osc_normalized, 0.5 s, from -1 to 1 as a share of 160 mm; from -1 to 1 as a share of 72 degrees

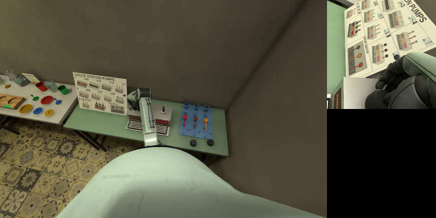R 693 113 135, 1 -2 -100, 82 58 0, 51, tips 19 21 148, 31 91 150, 8 91 149, -14 49 79. Base. Head -8 56. Camera 100 -10 945, 55 -8 -83, -14 -99 0

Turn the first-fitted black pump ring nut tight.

[0.004, -0.003, -0.001, -0.001, 0.002, 0.507, 0.12, 0.000, 0.000, 0.000, 0.000, 0.000, 0.000, 0.000, 0.000, 0.000, 0.000, 0.000, 0.000, 0.000, 0.000, 0.000, 0.000, 0.000]
